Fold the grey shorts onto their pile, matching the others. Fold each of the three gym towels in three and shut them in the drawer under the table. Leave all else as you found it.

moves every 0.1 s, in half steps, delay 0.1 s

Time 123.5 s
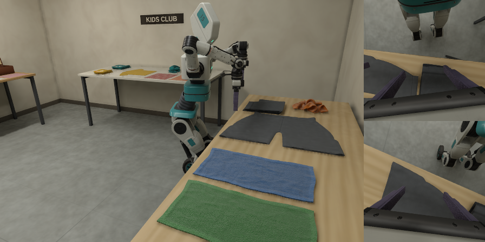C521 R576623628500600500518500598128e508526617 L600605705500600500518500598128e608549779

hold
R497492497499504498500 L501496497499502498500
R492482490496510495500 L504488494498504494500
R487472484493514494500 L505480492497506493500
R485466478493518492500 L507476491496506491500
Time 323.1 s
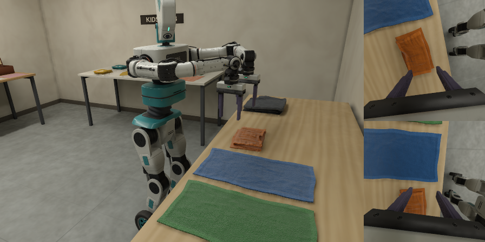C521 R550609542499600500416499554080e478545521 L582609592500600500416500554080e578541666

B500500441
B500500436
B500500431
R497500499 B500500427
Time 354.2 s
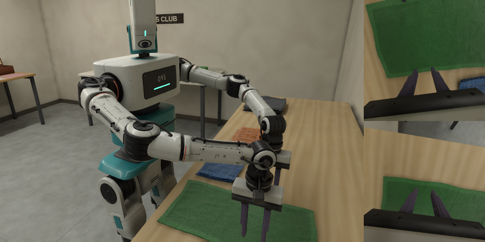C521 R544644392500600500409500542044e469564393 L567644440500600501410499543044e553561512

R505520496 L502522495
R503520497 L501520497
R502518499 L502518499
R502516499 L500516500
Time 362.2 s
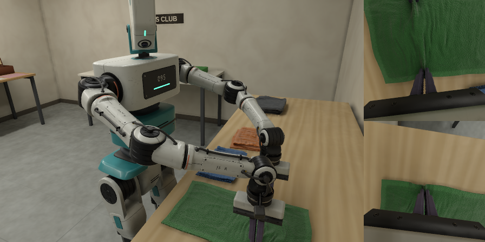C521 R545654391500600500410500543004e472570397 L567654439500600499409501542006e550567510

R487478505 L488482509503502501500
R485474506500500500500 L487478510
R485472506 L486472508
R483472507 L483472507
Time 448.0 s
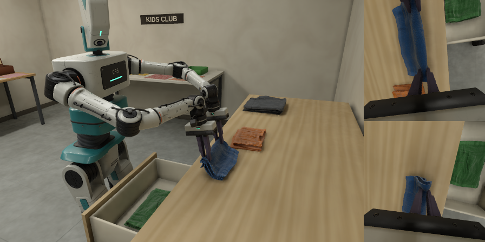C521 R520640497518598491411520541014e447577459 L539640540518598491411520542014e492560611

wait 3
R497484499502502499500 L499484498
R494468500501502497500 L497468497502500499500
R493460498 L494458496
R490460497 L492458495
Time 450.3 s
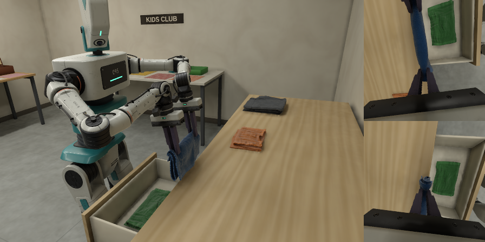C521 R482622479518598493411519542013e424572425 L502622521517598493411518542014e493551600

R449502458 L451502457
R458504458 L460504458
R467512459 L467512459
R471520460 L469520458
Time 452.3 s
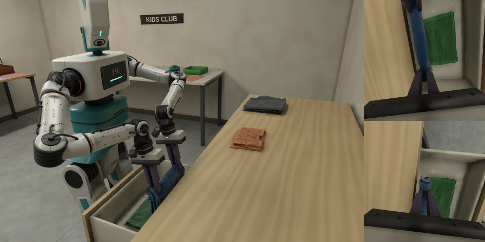C521 R466654460518598492411519542013e398581416 L486654502517598492411519542014e488569578

R505536496 L503536497
R504534499499500498500 L506532498499500498500
R504520499 L504520499
R502506499
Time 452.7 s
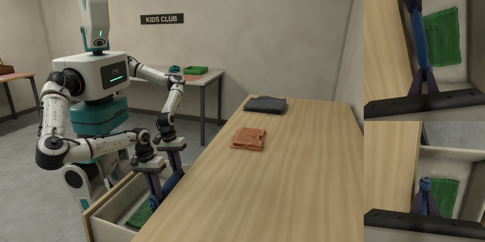C521 R467661459518598491412520542013e398583417 L487661501518598492411520542014e487572577

hold
hold
hold
hold
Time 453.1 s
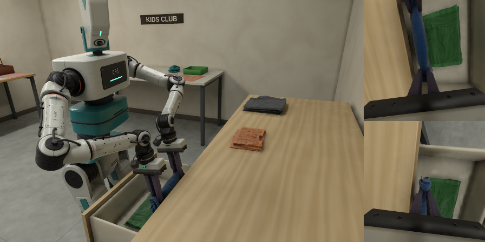C521 R467662459519598491412521542013e398583417 L487662501518598492411520542014e486573577

hold
hold
hold
hold
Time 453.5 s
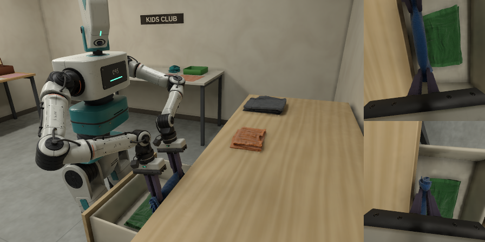C521 R467662459519598491412521542013e398583417 L487662501518598492411520542014e486573577

hold
hold
hold
hold
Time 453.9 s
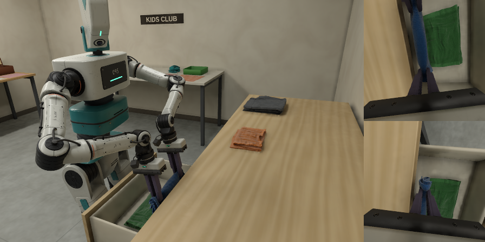C521 R467662459519598491412521542013e398583417 L487662501518598492411520542014e486573577

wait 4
L500502500
R500508500 L498508501499500498500
R500516500 L498516501
R498520501 L498520501
R496520501 L498520501
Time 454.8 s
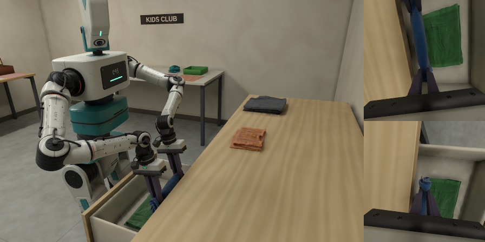C521 R467664459519598491412521542013e398584418 L487664501519598492412521542014e486574577

R496520501 L496520501
R496520501 L494520502
R493520503 L491520504
R488520507 L487520505499500503500
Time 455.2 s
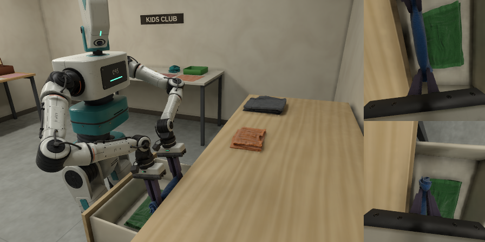C521 R466669459519598491412521542013e397586418 L486668502519598492412521542014e485577577

R480520510501500502500 L482520509
R475518512502500506500 L477518513501500504500
R473518513502500506500 L473518513504500505500
R473518513502500506500 L471520513505500507500
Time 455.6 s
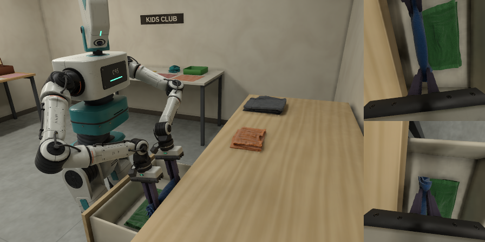C521 R462673461516598492411518542013e396588419 L482673504517598492411519542014e484579578

R473520513504500505500 L471520513503500507500
R473522513505500507500 L473520513503500507500e497504499
R472520511503500507504 L473522513503500507504e496506500
R472520511503500507500 L472520511503500507500
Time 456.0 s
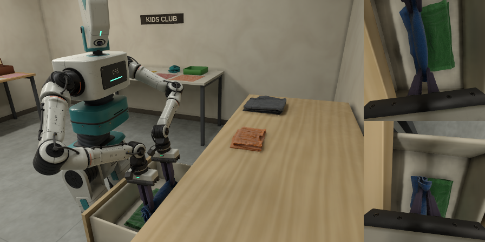C521 R456677464512599495411513543013e394589419 L476677506512599494410513542014e483581578

R473522513503500507500 L473522513503500507500
R473522513503500507500 L475520512503500507500
R475522512503500507500 L476520511505500507500
R476522511502500506500 L476522511504500505500
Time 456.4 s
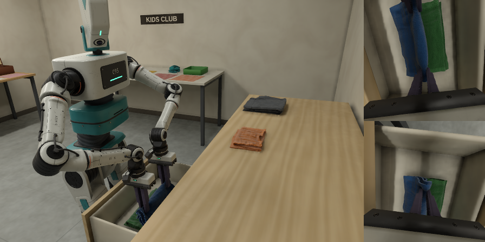C521 R450682467507600497410508543013e393591420 L470682509507600497410507542013e482584578

R480522510502500506500 L478522511502500506500
R482520509504500505500 L480522510502500506500
R482520509504500505500 L482520509502500506500
R483518507501500504500 L485518506
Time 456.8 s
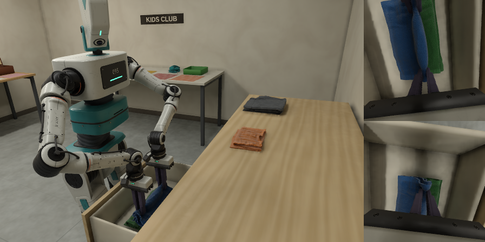C521 R446686469503600499410504543013e393592421 L466686511503600499410504542013e480586578

R487516505 L488516507501500504500
R489514504501500502500 L488514507
R489512504501500504500 L491512504
R491510504 L493510503501500502500
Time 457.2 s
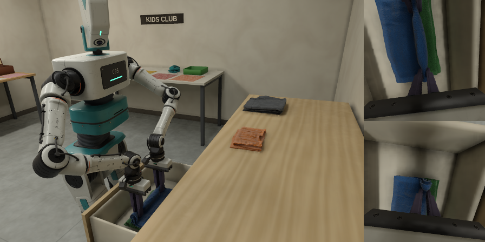C521 R443690470501600500410501543013e392594422 L462690513501600499409501542013e479589578

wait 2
R500500500
hold
R500502500501500502500 L500502500501502502500
R498504501503500507500 L499504503505502507500
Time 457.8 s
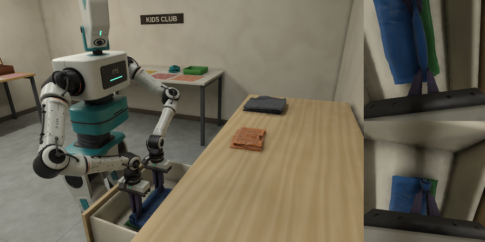C521 R442691471500600500410500543013e392594423 L462691513500600500409500542013e479589578

R498506501505498513500 L496506501507500512500
R498506501505498513500 L498506501504500511500
R500508500504500509500 L498506501503500507500
R502508499 L500508500501500504504
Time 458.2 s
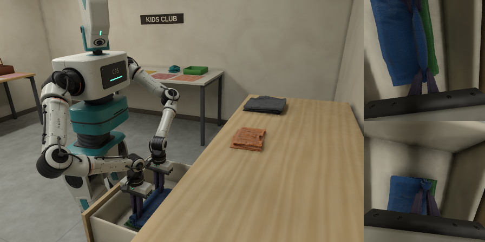C521 R442692471493600503410492542013e395595424 L462692513493600503410493543013e478590577

R504508499 L502508499
R506508498499500498500 L504508499
R505508496 L507508497499500498500
R507506495499500496500 L509508496499500496500
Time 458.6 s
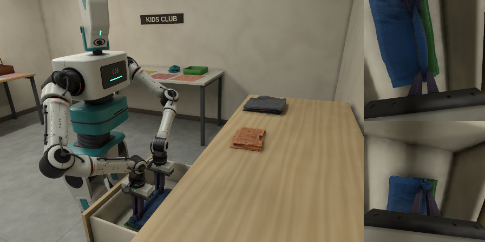C521 R442693471492600503410491542013e395595424 L462694513492600503410492543013e477591576

R509506495498500494500 L509506496499500496500
R507506495 L508504499499500496500
L504504500
hold
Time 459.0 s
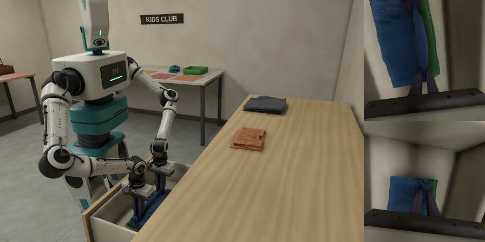C521 R443694470494600503410494542013e395595424 L463694512495600502410494543013e477591576

hold
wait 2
R500506496495500493500 L504506500500500494500
R499508496492500486500 L503508503495500487500
R497508497492500484500 L503508503493500483500
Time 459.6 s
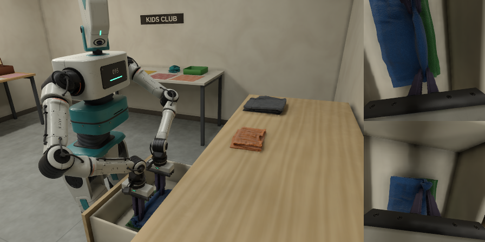C521 R444694470498600501409498542013e394596424 L463694512498600502410497543013e477591576

R497508499492500484500 L503508503493500483500
R497508497492500484500 L501508504493498483500
R497508497492500484500 L501508504493498483500
R497510497492500484500 L501508504493500483500
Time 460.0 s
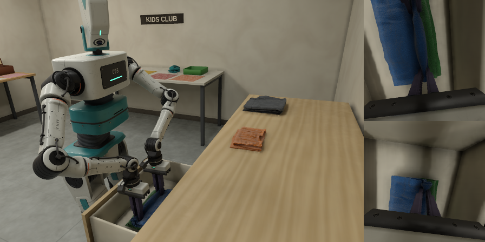C521 R443695470510599495410511542013e389596424 L463695512510599495410511542012e477591578

R497510499492500486500 L501508504494500485500
L501508504
hold
R499508498500500500504
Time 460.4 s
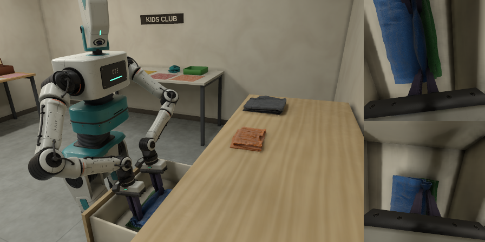C521 R443695471518598491411520541013e387597424 L463695512517598492411519542012e477592578

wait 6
R497506499500500500517 L501508504500500500518
R496506500 L498508505
R492506501 L494508507
R488506502 L492506507
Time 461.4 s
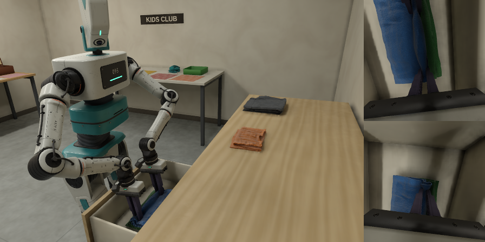C521 R443695471518598491411520541012e387597424 L463695512517598491411519542012e477592579

R488504502 L492506507502500499500
R491504504
R494506502 L497506503
hold
